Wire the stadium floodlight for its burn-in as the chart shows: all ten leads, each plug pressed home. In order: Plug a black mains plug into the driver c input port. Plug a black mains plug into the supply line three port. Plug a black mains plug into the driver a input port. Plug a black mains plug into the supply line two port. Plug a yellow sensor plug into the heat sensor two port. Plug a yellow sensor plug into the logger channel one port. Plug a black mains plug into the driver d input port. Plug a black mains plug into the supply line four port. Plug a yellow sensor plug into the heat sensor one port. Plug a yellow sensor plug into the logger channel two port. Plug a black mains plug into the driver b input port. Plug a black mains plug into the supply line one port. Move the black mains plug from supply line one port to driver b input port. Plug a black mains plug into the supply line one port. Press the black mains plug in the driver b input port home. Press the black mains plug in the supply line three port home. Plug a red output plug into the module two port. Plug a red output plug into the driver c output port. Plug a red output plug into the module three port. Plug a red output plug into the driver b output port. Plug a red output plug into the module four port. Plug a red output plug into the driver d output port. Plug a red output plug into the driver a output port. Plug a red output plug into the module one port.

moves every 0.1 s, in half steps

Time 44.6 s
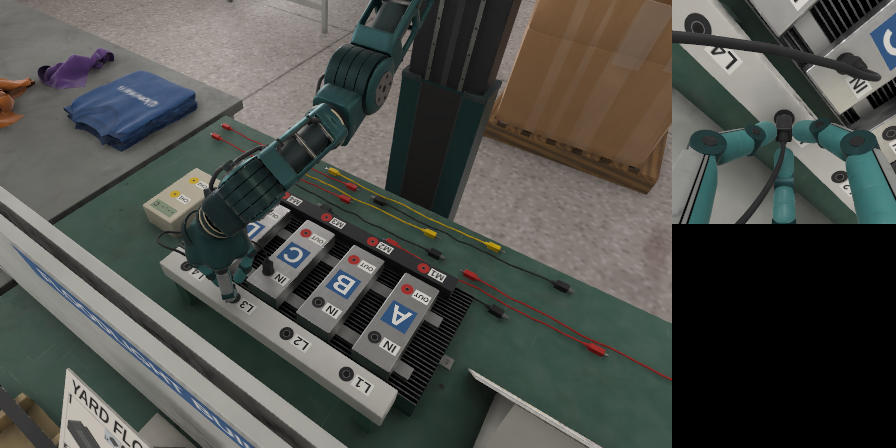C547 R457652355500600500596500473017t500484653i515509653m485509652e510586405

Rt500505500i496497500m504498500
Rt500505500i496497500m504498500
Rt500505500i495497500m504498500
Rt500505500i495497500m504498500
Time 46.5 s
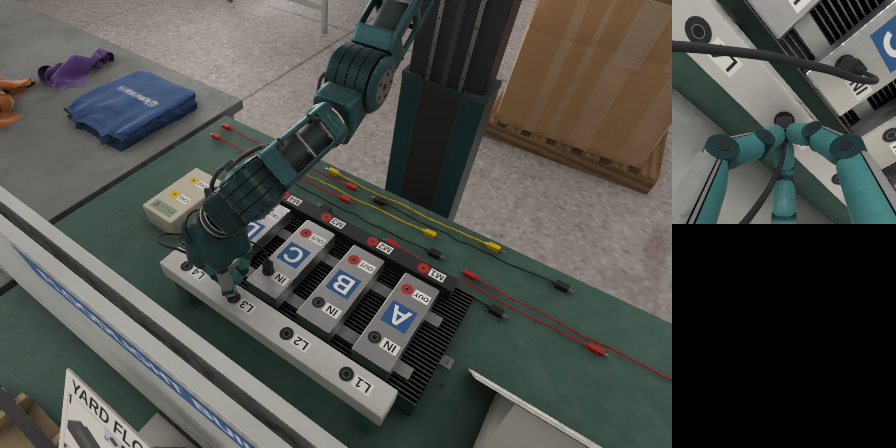C547 R457652355500600500596500473003t500492653i510506654m492505652e510585405

hold
hold
R500520498
R500526500t500526482i467481472m529483476
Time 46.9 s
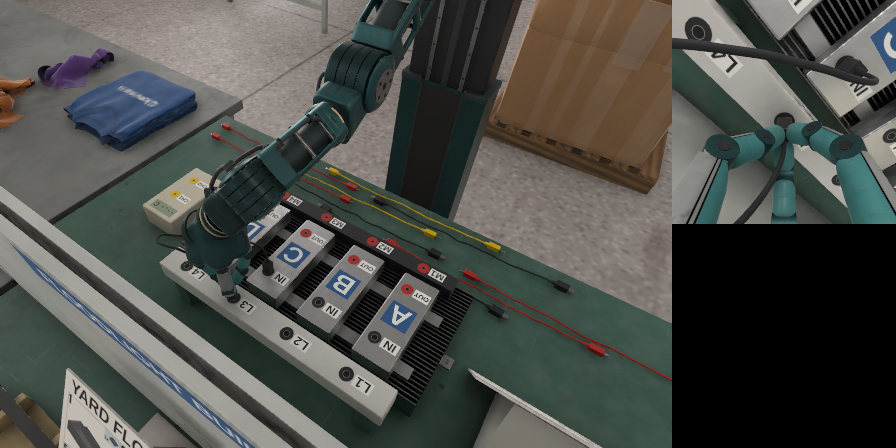C547 R457652356500600500596500473003t500492653i510506654m492504651e510585404

R500530502t500527482m529483475
R500532500
R500532498
hold
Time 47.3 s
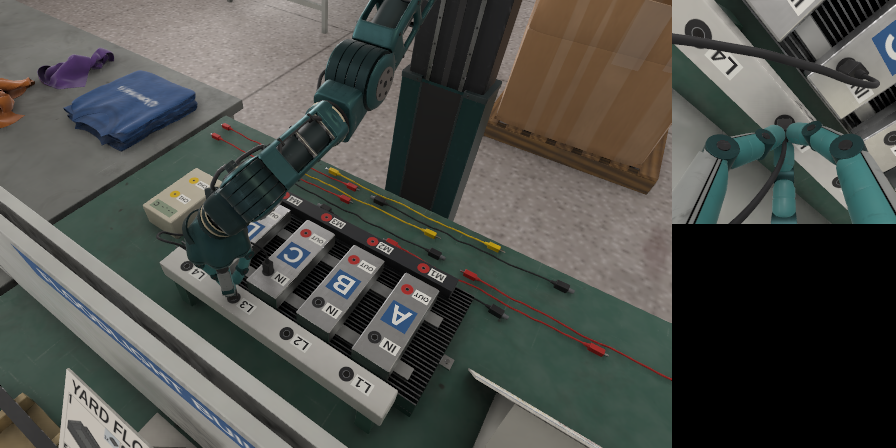C547 R457652356499600500596501473002t500492653i510506654m493504651e510585404

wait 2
R500528498500500498500
R500516500t500529480i464479468m531482473
R500506500t500529479i463479467
R500510502m532482472
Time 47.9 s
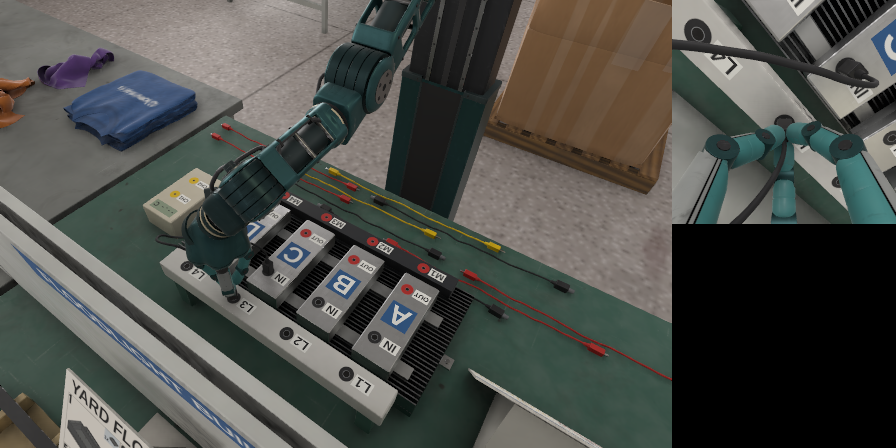C547 R457652356500600501596500473002t500492653i510506654m493504651e510586405

R500516502
R500522502
R500530502
R500536500
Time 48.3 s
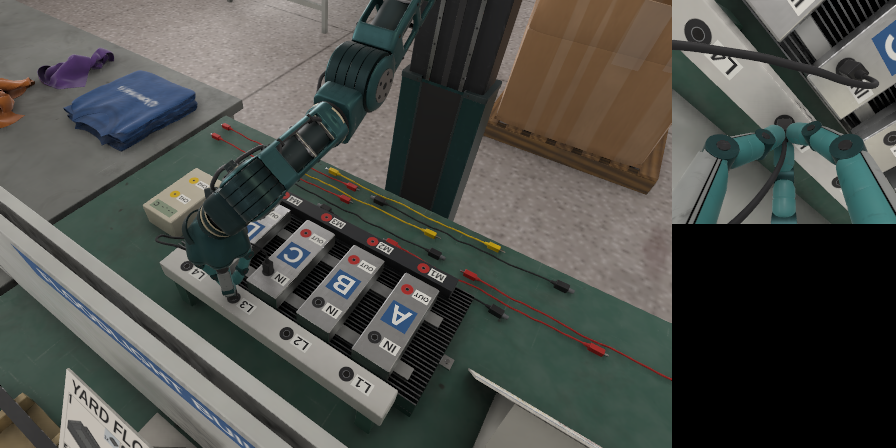C547 R457653356499600500596500473002t500492653i510506654m493504651e510585405

R500540500
hold
hold
R500522500t500531478i462478464m533481470
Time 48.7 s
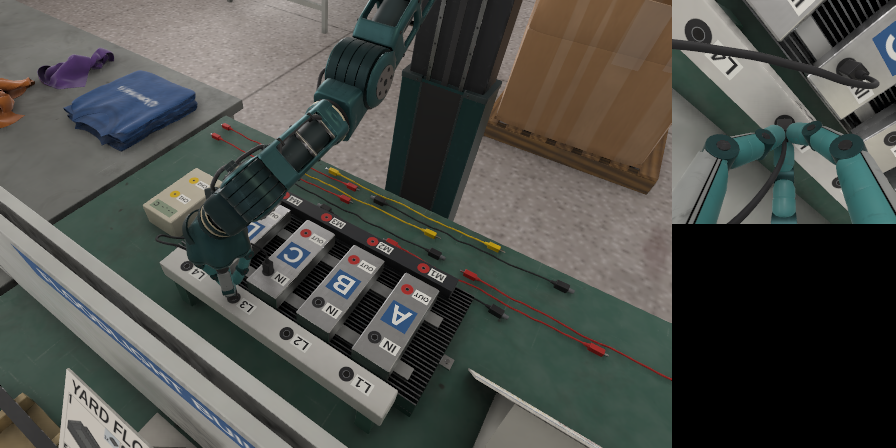C547 R457653356499600500596501473002t500492653i510506654m493504651e509584404

R500508500t500532476i461477462m534480468
R500512500
R500518502
R502526502
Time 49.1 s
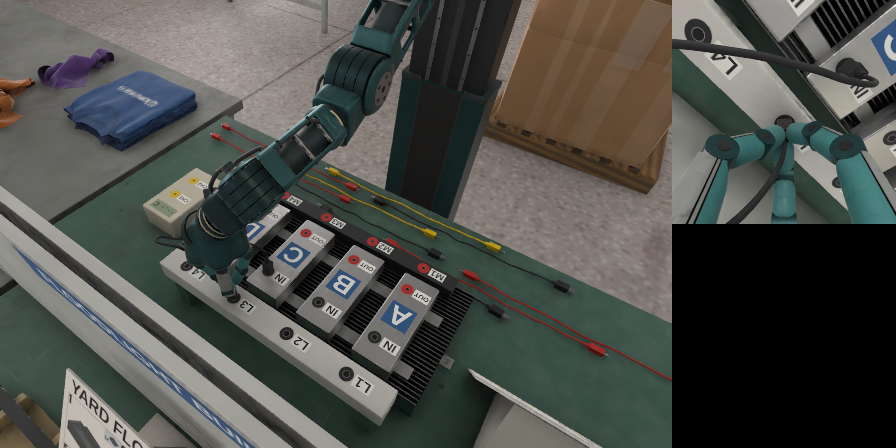C547 R457653356500600501596500473002t500492653i510506654m493504651e510586405

R500534502
R500542500
R500546500
hold
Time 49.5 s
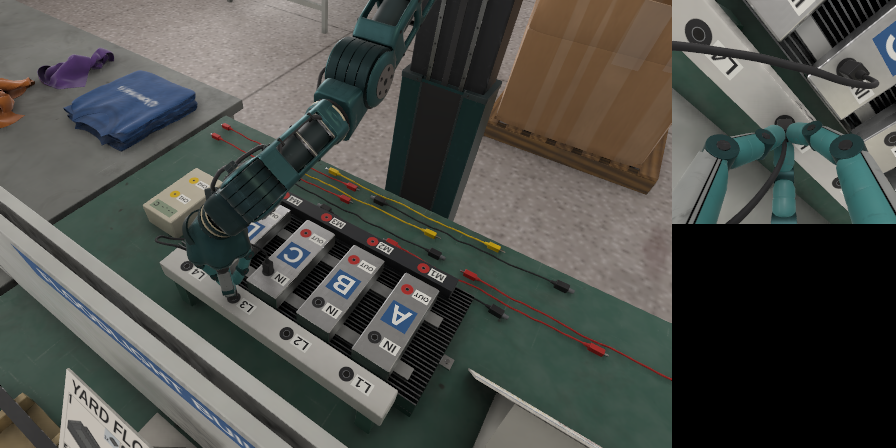C547 R457653356499600500596501473002t500492653i510506654m493504651e509583404

R500548500
hold
hold
hold
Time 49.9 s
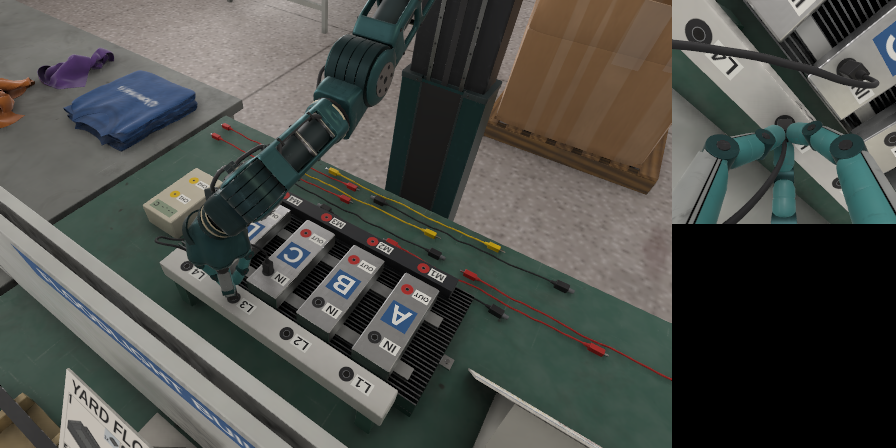C547 R457653356499600500596501474002t500492653i510506654m493504650e509583404

R500524500
R500502500
R498498500
R500496502
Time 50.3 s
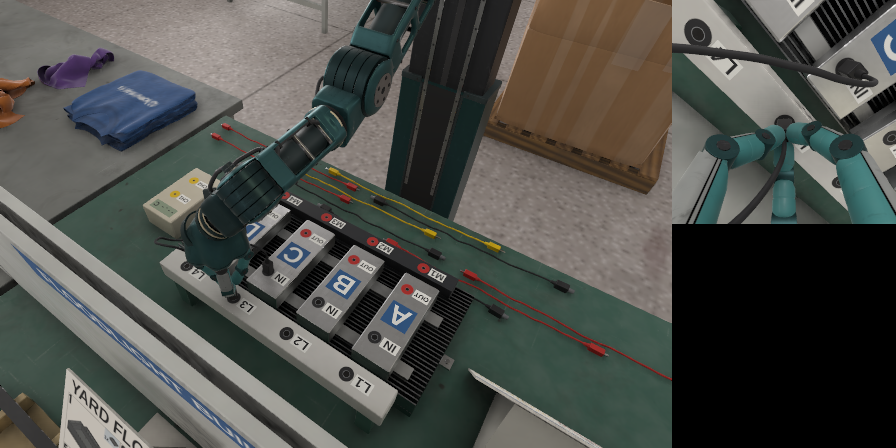C547 R457653356501600502596500473002t500492653i510506654m493504651e510586405

hold
Rt500530478i462478465m532481471
Rt500531478i462478464m533481470
Rt500532476i461477461m534480467
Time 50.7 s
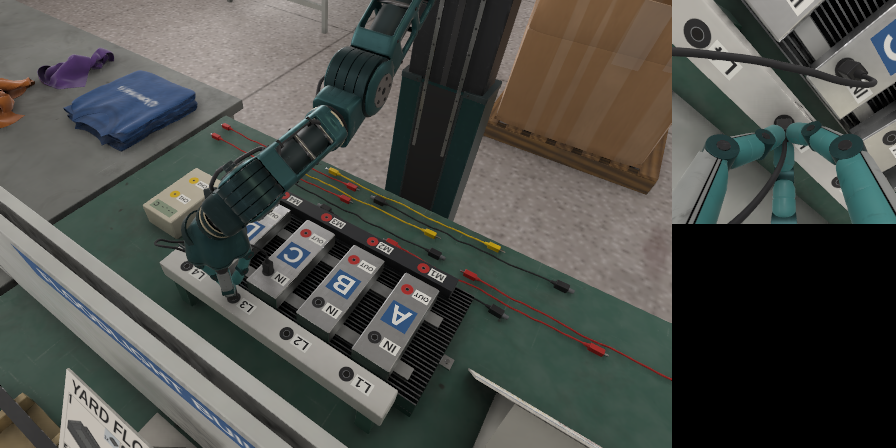C547 R457653356500600501596500473002t500492653i510506654m493504651e510587406

Rt500530479i463479466m532482472
R500502502t500524484i469482474m526485479
R500510502i469482475m526485480
Rt500519488i474485480m521488485
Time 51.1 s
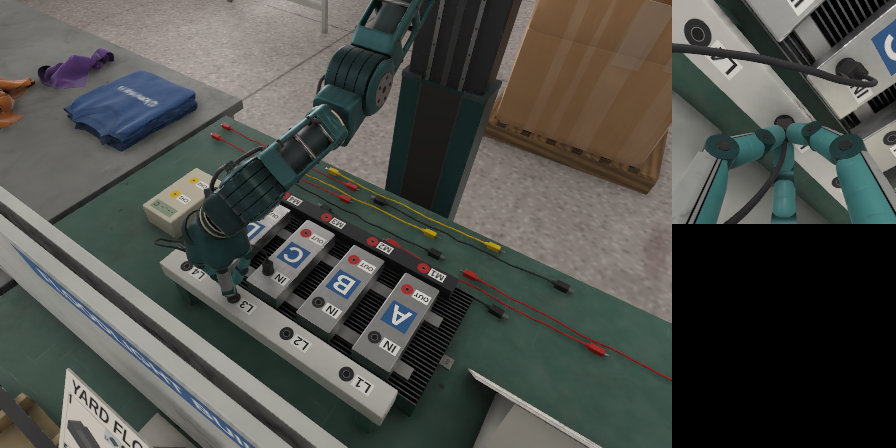C547 R457653356500600500596500473002t500492653i510506654m493504651e510586405

R500506502t500504495i490494491m506496495
Rt500489499i505503498m491505501
Rt500486500i510506499m488507502
R500504502t500484501i511506500m486508503
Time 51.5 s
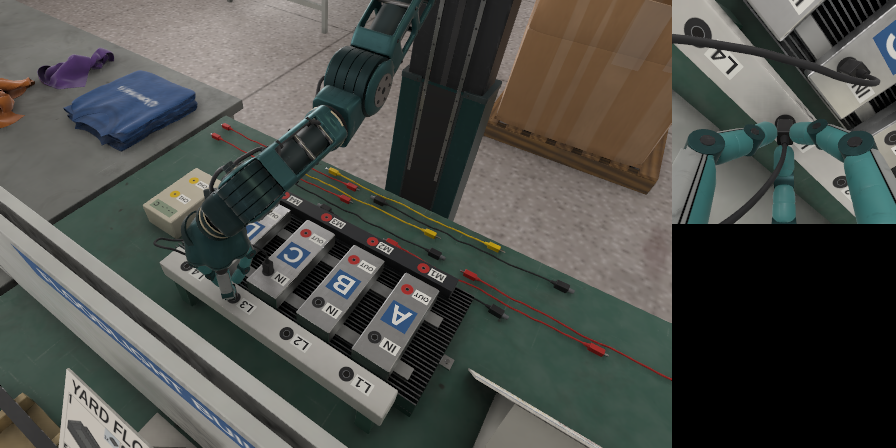C547 R457653356500600500596500473018t500481652i515509652m487508650e510587406

Rt500493501i508504501m487507503
Ri503502500m494503501
Rt500501500m500500501
R500498500t500501500i499500500m502499500
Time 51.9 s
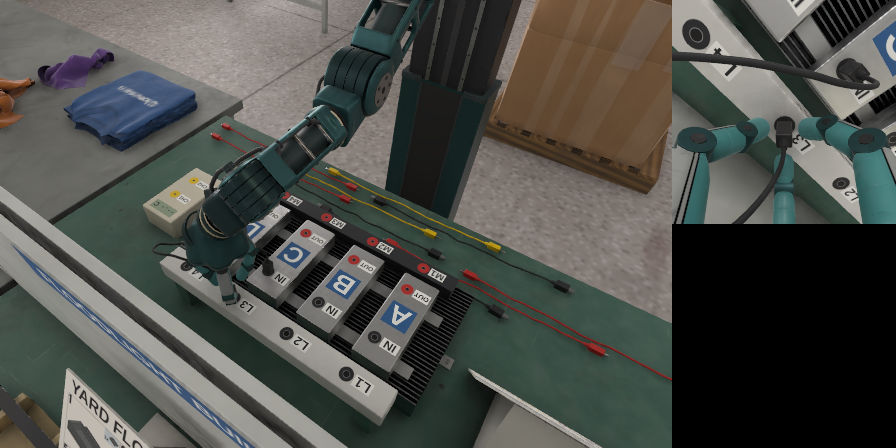C547 R457653356500600500596500473031t500477652i520512652m478513653e510587406

R500492500m502499500
R500482500
R500474500
R500468500
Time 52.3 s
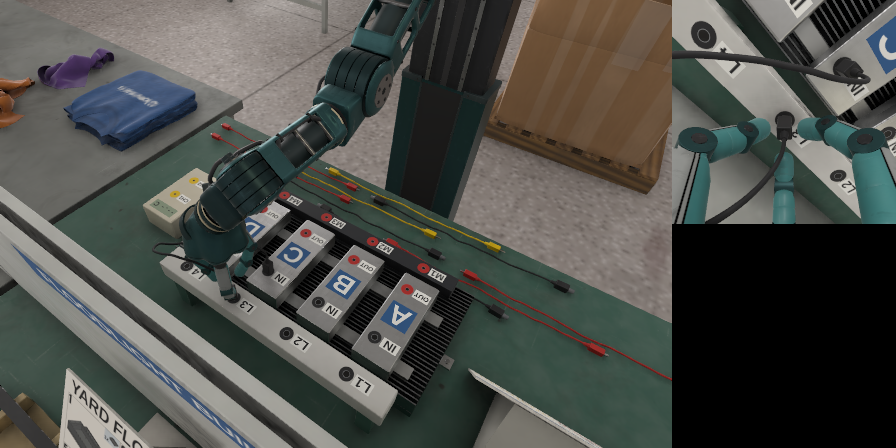C547 R457649356500600500596500473029t500477652i520511652m479512653e510587406

R500462500
R500456500
R500452500
R500448500
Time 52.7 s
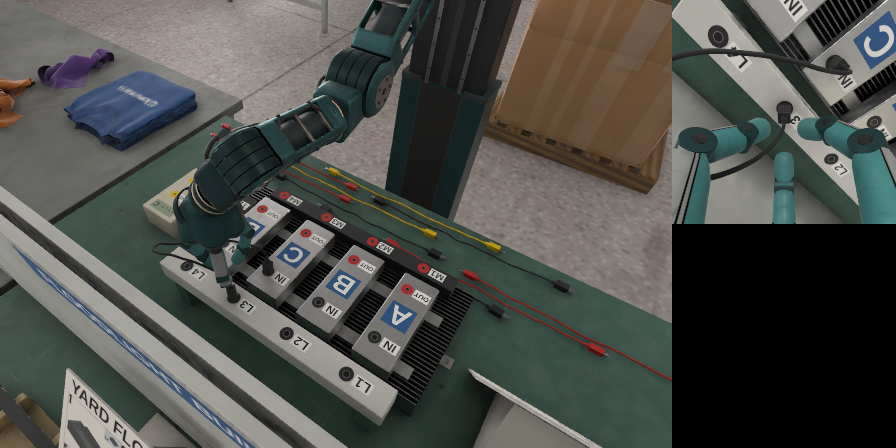C547 R457641356500600500596500473029t500477652i520511652m480512653e510588406

R500444500
R500440500
R500438500
R500436500t500495500i504502500m497502499
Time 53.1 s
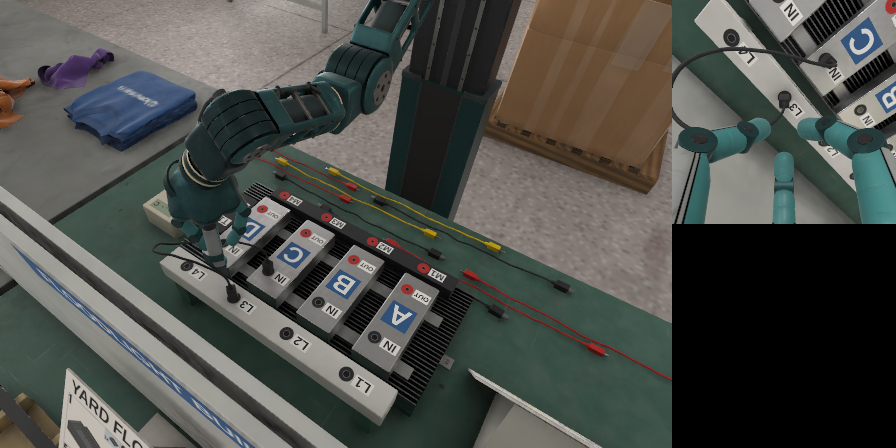C547 R457629356500600500596500473029t500477652i520511652m480512653e510586405

R500434500t500490500i509505500m492505499
R500434500t500485500i513508500m487507500
R500436500t500483500i516509500m484509500
R500436500t500482500i517510500m484509500
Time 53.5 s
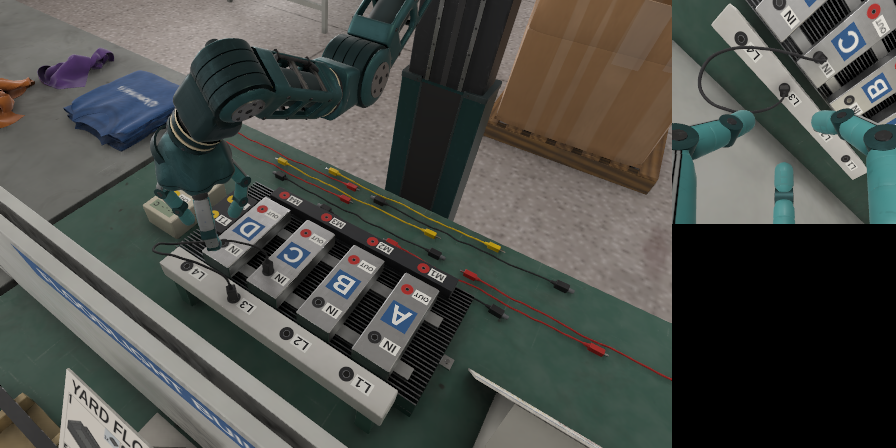C547 R457614356500600500596500473063t500460652i534520652m466520652e508581403

R500438500t500485500i514508500m486508500
R500442500
R500446500
R500452500
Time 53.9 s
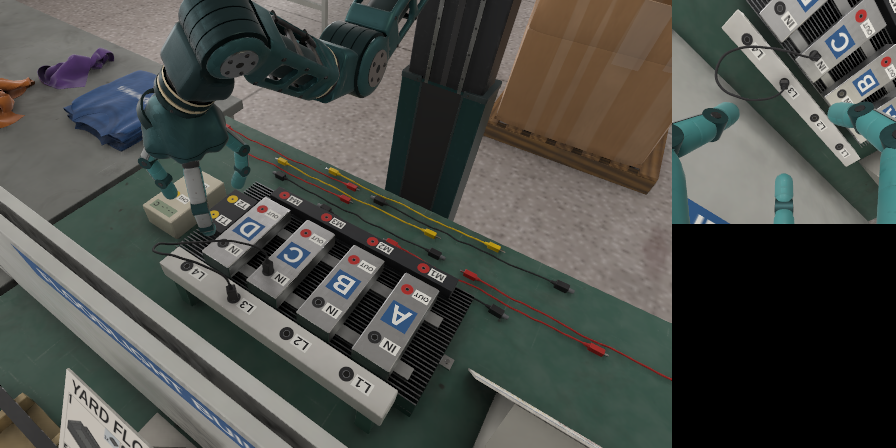C547 R457602356500600500596500473087t500448652i545526652m455526652e507575400

R500460500
R500470500
R500484500
hold
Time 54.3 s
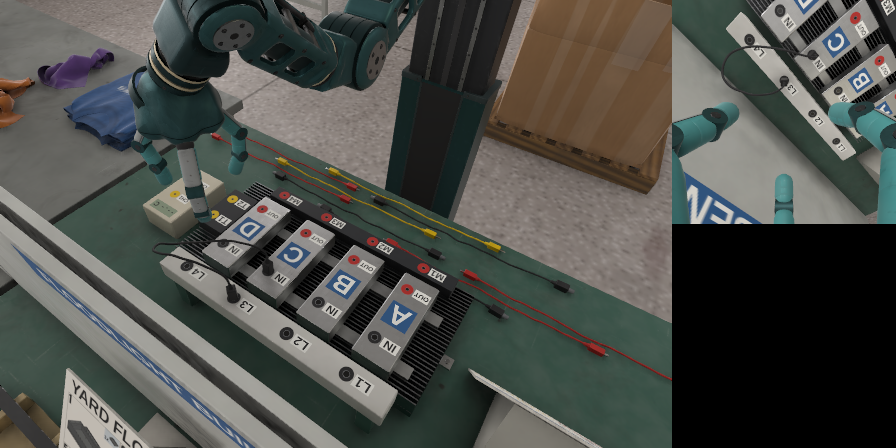C547 R457596356500600500596500473088t500448652i545526652m455526652e506572399

hold
R521520487492500496500t500505500i496498500m504498500
R547538476486502493500t500510500i491495500m509495500
R571554465480504489500t500512500i490494500m510494500
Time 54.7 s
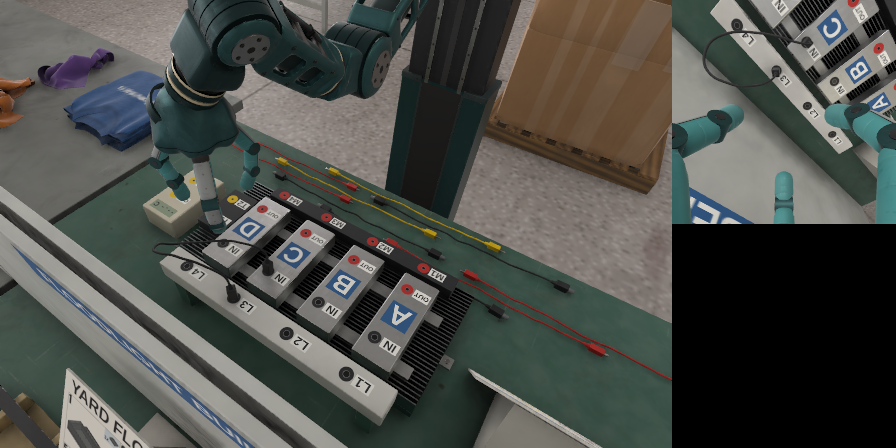C547 R463602353503600494596495473076t500454653i540523652m460523652e508575399

R586560459474504487500t500512500i490494500m510494500
R596562456473504483500t500512500i490494500m510494500
R600560458473504481500t500512500i490494500m510494500
R604558460475506481500t500512500i490494500m510494500
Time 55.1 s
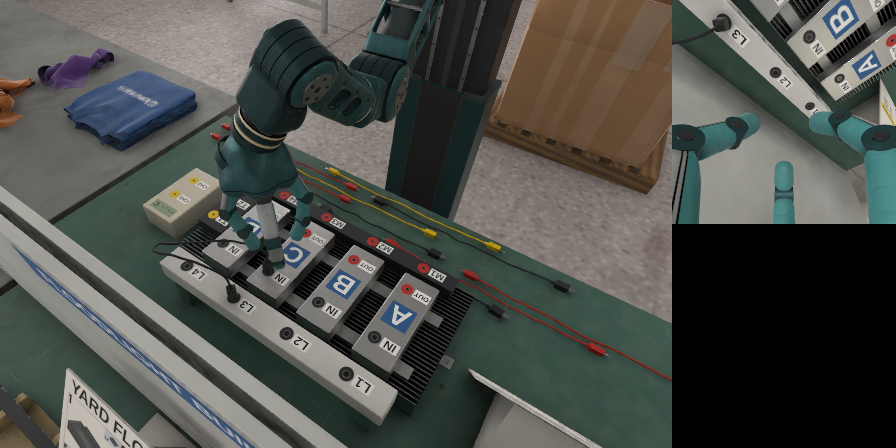C547 R481613344513596477594481472051t500467653i530517652m470517653e516588403

R607556464475506479500t500511500i490494500m511494500
R609554466477506477500t500505500i496497500m505497500
R611552472479508475500t500503500i495497500m505497500
R613552478481508475500t500504498i495497498m505497498
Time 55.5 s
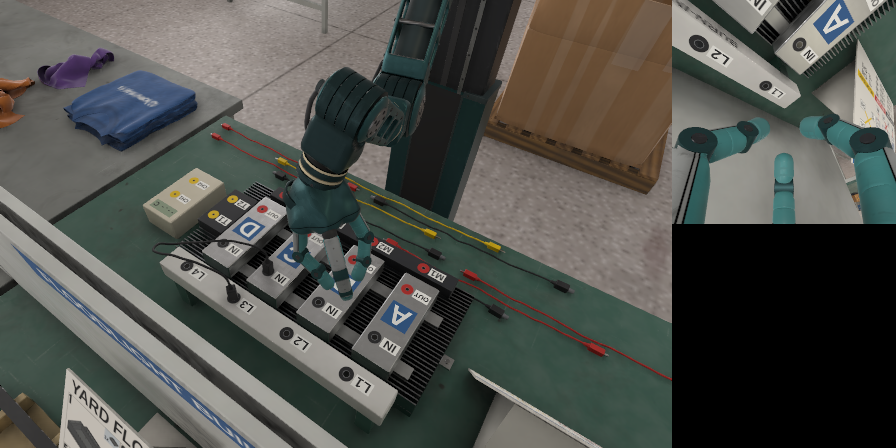C547 R507625337527587459587459472031t500477653i521512653m479512653e526599408

R615552485483508473500t500511496i486492494m513492494
R614552493485510471500t500502499i497499499m503498499
R614552499489512470500t500506498i492495497m508495497
R614554506493512468500t500494502i506504503m494504503
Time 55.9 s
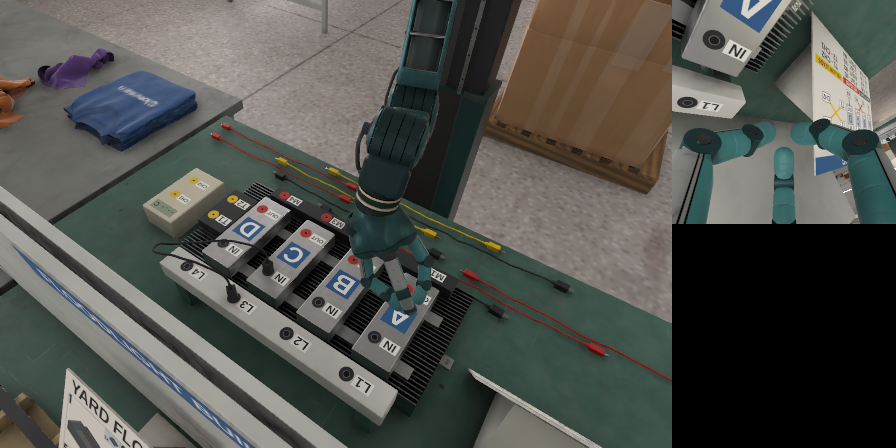C547 R531636335540576449574440470013t500484650i513507649m488507649e536608416

R612556514495512468500t500495502
R609556522499512468500
R609556528503514466500
R607556534505516466500
